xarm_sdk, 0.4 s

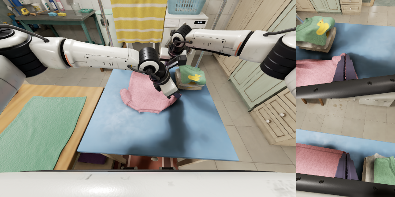R 690 -112 839, 43 8 -90, -1 -100 -10, 3. L 458 -143 856, 19 -55 -81, -96 -28 -4, 3. Base. Head 0 52. Camera 145 0 1229, 61 0 -79, 0 -100 0
right.set_servo_cartesian([689.7, -112.2, 838.7, -173.9, -25.0, -3.3])
right.set_gripper_position(18)
left.set_servo_cartesian([458.1, -143.5, 856.4, -177.5, -35.7, -75.4])
left.set_gripper_position(22)
base.move(0.0, 0.0, 0.0)
head.move(0.1, 52.1)

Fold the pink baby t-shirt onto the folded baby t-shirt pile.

right.set_servo_cartesian([689.8, -116.4, 821.3, -169.3, -23.8, -4.5])
right.set_gripper_position(0)
left.set_servo_cartesian([457.2, -153.2, 827.3, -180.2, -34.4, -70.8])
left.set_gripper_position(0)
